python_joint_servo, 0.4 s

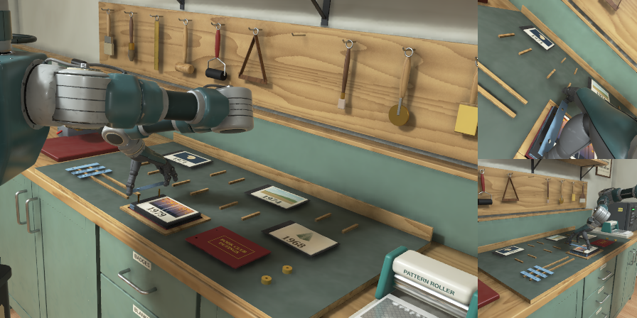R joints 79 49 -104 121 34 -88 114, 496 -166 78, 4 0 -100, 84 -54 4, 96, tips 16 -15 121, 24 127 113, 4 111 126, -15 127 113, -28 76 109. Torso joints 712. Base. Camera -817 -535 612, 95 8 -31, 11 -99 6
arm.servo_j([1.378, 0.856, -1.823, 2.104, 0.598, -1.537, 1.994])
arm.gripper.move(0.096)
arm.move_thumb(0.016, -0.015, 0.121)
arm.move_index(0.024, 0.127, 0.113)
arm.move_middle(0.004, 0.111, 0.126)
arm.move_ring(-0.015, 0.127, 0.113)
arm.move_little(-0.028, 0.076, 0.109)
torso.move(0.712)
base.move(0.000, 0.000, 0.000)

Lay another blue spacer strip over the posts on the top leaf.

arm.servo_j([1.376, 0.846, -1.852, 2.087, 0.587, -1.521, 2.009])
arm.move_thumb(0.016, -0.012, 0.122)
arm.move_middle(0.004, 0.107, 0.127)
arm.move_ring(-0.015, 0.127, 0.112)
